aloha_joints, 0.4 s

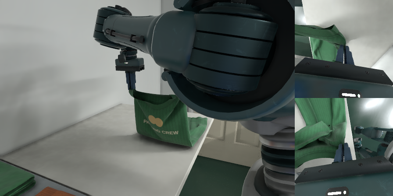R joints 101 44 -90 133 -80 96 -13, 310 -152 1065, 1 -10 -99, -98 -20 1, 5. L joints 101 -13 -99 44 -72 84 -22, 527 -122 1068, 1 -10 -100, 98 20 -1, 5. Torso joints 447. Base. Camera -26 483 1226, 59 -77 -24, -79 -61 -1
[1.754, -0.235, -1.732, 0.766, -1.258, 1.473, -0.386, 0.04, 1.765, 0.770, -1.573, 2.321, -1.393, 1.676, -0.222, 0.04, 0.447, 0.000, 0.000, 0.000]

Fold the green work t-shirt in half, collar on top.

[1.755, -0.236, -1.732, 0.763, -1.259, 1.473, -0.387, 0.06, 1.766, 0.771, -1.573, 2.321, -1.392, 1.678, -0.223, 0.00, 0.447, 0.000, 0.000, 0.000]
